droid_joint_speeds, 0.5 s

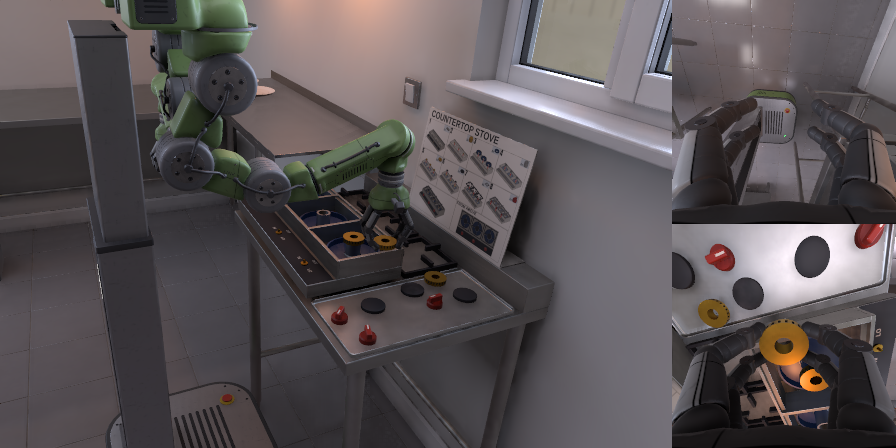R joints 5 -28 82 57 122 144 -48, 458 -230 130, 0 -1 -100, -97 24 -1, 38, tips 19 -27 146, 18 27 146, -18 27 146, -18 -26 146. L joints 88 -56 80 89 120 147 -144, 90 453 121, 0 0 -100, 100 6 0, 60, tips 18 38 147, 18 -38 146, -18 -38 146, -18 38 146. Torso joints 756. Base. Camera -189 -1215 728, 41 80 -43, 90 -44 5

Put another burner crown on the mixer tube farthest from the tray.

[-0.61, 0.19, -0.11, -0.01, -0.13, 0.16, 0.49, 0.81, 0.000, 0.000, 0.000, 0.000, 0.000, 0.000, 0.000, 0.000, 0.000, 0.000, 0.000, 0.000, 0.00, 0.00, 0.00, 0.00, 0.00, 0.00, 0.00, 0.52, 0.000, 0.000, 0.000, 0.000, 0.000, 0.000, 0.000, 0.000, 0.000, 0.000, 0.000, 0.000, 0.000, 0.000, 0.000, 0.000]
